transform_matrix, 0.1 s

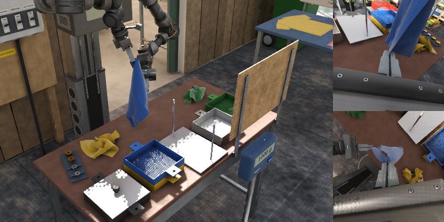R 395 -64 376, 16 29 -94, 87 -49 0, 2. L 355 56 151, 71 -61 -36, -66 -76 -2, 2. Base. Camera 1512 -998 1049, -58 60 -55, 72 70 1
right matrix: 0.463 0.871 0.163 0.395 0.823 -0.491 0.286 -0.064 0.329 0.002 -0.944 0.376; gripper: 0.002
left matrix: 0.266 -0.655 0.707 0.355 -0.250 -0.755 -0.606 0.056 0.931 -0.016 -0.365 0.151; gripper: 0.002
base: 0.000 0.000 0.000

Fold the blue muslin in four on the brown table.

right matrix: 0.414 0.900 0.138 0.393 0.861 -0.437 0.262 -0.067 0.296 0.010 -0.955 0.374; gripper: 0.000
left matrix: 0.287 -0.738 0.611 0.355 -0.361 -0.674 -0.645 0.073 0.887 -0.035 -0.460 0.161; gripper: 0.000
